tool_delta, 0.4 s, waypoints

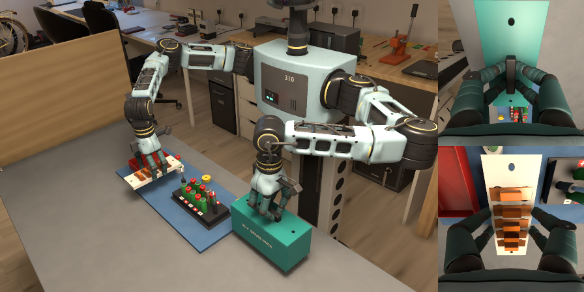R -269 663 932, 1 100 -1, 64 -1 -77, 59, tips 18 -36 130, 19 38 131, -19 38 131, -19 -37 131. L 75 618 660, 0 100 0, -77 0 -64, 9, tips 19 12 130, 19 -13 130, -19 -13 131, -19 12 131. Base. Camera 753, -4 53 84, 100 8 0

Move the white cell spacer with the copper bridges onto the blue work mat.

R501500560500500500485t500538486i500444473m500444472r500554473 L500500499500500500491t500470482i500546460m500545458r500455459
